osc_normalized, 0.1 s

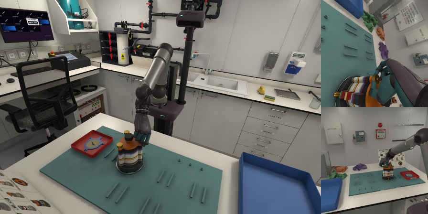R 610 170 162, 26 -22 -94, 64 77 0, 7, tips 17 31 106, 18 63 107, 6 44 68, -9 40 60, -21 39 54. Base. Camera 1088 473 661, -81 -35 -47, -43 90 6

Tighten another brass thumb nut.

[-0.001, -0.006, -0.005, 0.000, 0.000, -0.108, 1.00, 0.000, 0.000, 0.000, 0.000, 0.000, 0.000, 0.000, 0.000, 0.000, 0.000, 0.006, -0.009, 0.000, 0.000, 0.000, 0.000, 0.000, 0.000]
